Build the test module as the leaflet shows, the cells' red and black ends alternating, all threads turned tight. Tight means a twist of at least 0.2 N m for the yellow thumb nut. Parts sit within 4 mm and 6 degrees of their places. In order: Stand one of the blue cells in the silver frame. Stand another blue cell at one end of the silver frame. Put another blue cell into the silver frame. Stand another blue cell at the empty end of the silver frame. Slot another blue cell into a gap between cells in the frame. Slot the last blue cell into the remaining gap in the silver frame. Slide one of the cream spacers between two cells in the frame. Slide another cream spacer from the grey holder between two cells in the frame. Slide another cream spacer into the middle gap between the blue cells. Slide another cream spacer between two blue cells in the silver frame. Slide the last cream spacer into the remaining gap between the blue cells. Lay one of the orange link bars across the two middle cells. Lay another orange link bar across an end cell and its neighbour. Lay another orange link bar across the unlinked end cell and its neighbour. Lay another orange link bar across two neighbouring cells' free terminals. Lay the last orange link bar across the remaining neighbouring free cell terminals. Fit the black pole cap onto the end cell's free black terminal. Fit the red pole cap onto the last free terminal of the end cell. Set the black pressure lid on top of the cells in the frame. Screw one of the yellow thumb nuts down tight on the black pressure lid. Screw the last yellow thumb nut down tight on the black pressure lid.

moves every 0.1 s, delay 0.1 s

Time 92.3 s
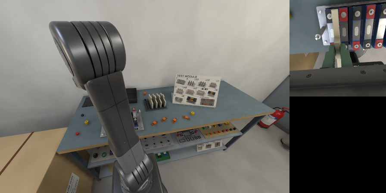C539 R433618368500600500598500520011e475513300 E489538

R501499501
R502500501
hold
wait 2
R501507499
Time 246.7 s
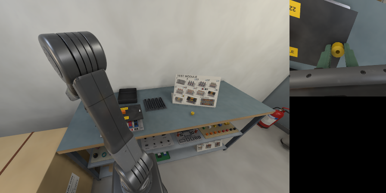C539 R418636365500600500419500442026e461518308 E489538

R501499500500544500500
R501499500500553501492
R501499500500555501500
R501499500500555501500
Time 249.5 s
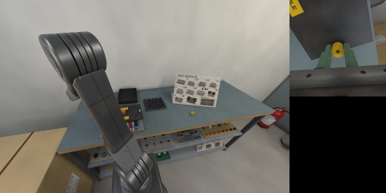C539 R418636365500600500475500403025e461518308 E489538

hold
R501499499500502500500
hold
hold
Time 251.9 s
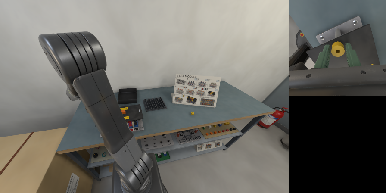C539 R418636365500600500494500600033e461518308 E489538

R501499500500445500500
R501499500500445500500
R501499499500445500500
R501499499500445500500
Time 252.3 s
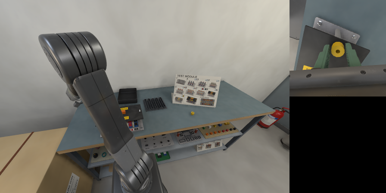C539 R418636365500600500422500563033e461518308 E489538

R500500499500445500500
R501500500500445500500
R501499500500445500483
R501499500500445500500
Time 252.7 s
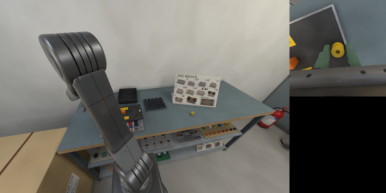C539 R418636365500600500401500485033e461518308 E489538

R501500499501449500500
R501500499500468500500
R501500499500492500500
R501500499500520500500
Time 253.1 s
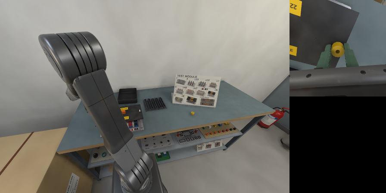C539 R418636365500600500419500441026e461518308 E489538

R501500499500542500500
R501500499500551500500
R501500499500553501500
R501500499500553501500
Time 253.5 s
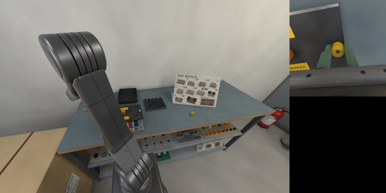C539 R418636365500600500400500507026e461518308 E489538

R501500499500552500500
R501500499500552501500
R501500499500553501500
R501500499500553500500
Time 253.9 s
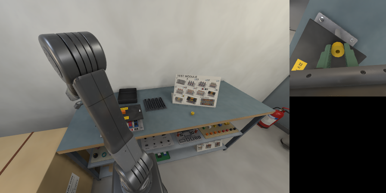C539 R418636365500600500435500576026e461518308 E489538

R501500499500552501500
R501500499500552501500
R501500499500553500500
R501500499500553500500
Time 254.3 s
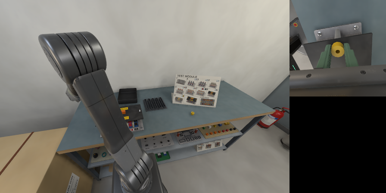C539 R418636365500600500508500600026e461518308 E489538

R501500499500552501500
R501500499500552501500
R501500499500553500500
R501500499500553500500
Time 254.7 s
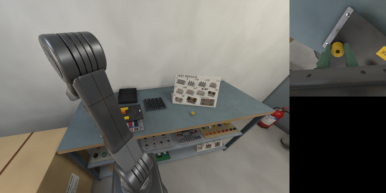C539 R418636365500600500577500564026e461518308 E489538

R501500499500552500500
R501500499500552501500
R501500499500552501500
R501500499500553501500
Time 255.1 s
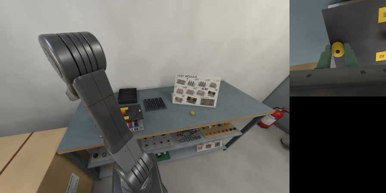C539 R418636365500600500600500491026e461518308 E489538

R501500499500553501500
R501500499500552501500
R501500499500552501500
R501500499500553501500
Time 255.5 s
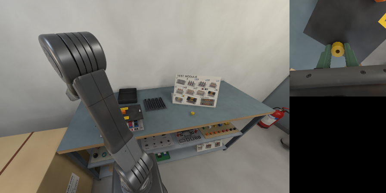C539 R418636365500600500564500423026e461518308 E489538

R502500499500554500500
R502500499500554500500
R502500499500551501500
R502500499500532501500
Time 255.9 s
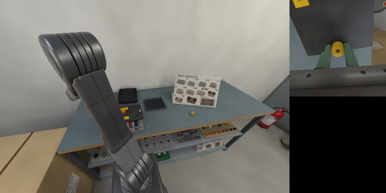C539 R418636365500600500493500400026e461518308 E489538

R501500499500512500500
hold
hold
R501500499500501500510
R501500499500501500508
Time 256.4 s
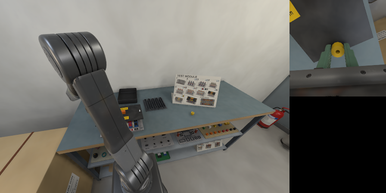C539 R418636365500600500483500401026e461518308 E489538

hold
hold
R501497500
R501487500
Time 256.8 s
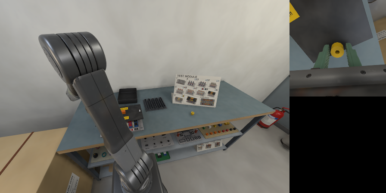C539 R418636365500600500482500402034e461518308 E489538

R504477500
R515472502500498500500
R528473505500495500514
R544479508500492500500
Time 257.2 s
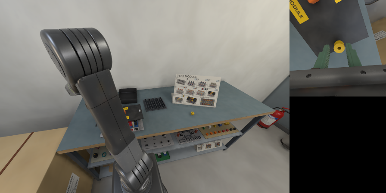C539 R424625366500600500486500401034e469515304 E489538

R556487510500489500500
R561495510500488500500
R561500510500488500500
R561503511501489499500
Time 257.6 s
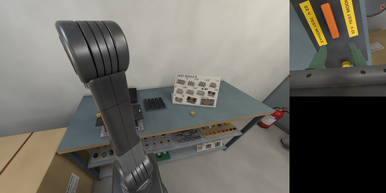C539 R448622371499600500503500400048e479513300 E489538

R562505512501489499500
R562507511500488499500
R561508511500488499500
R561509511500488499500
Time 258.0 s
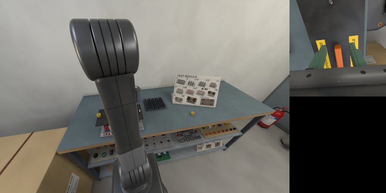C539 R475625376499600500520500402048e484512301 E489538

R561510511500488499500
R561511512501489499500
R561511512501489499500
R560512511500488499500
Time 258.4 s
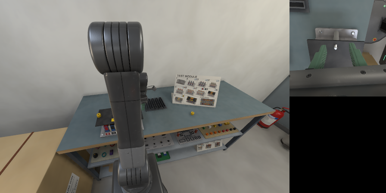C539 R501629381499600500536501407048e488514309 E489538

R560513511500488499500
R560513511500489499500
R561513511500489499500
R560514511500489499500
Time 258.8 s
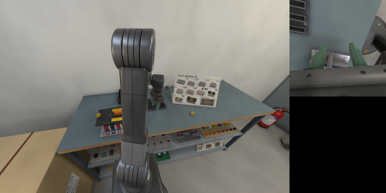C539 R527635386499600500552500414048e497518321 E489538

R560515511500488499500
R560515511501488499500
R560515511501489499500
R559516511500489499500
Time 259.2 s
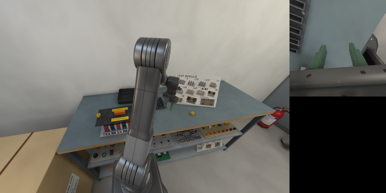C539 R553641391499600500566501425048e510525332 E489538

R558517511500489499500
R558517511500489499500
R558516510500489499500
R558517510500489499500
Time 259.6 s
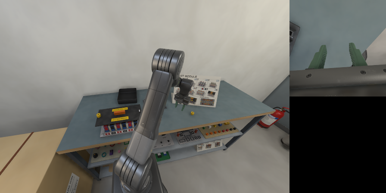C539 R578648396499600499577500437048e525536342 E489538

R557518510501489499500
R555519509501489499500
R551519508500490499500
R538517506500493499500
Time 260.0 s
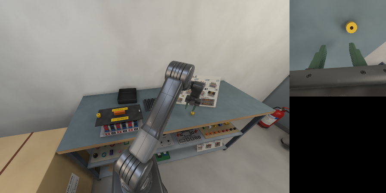C539 R602657401500600500587500450048e541551350 E489538

R524514504501495500500
R511507502
hold
R499498499500500499500
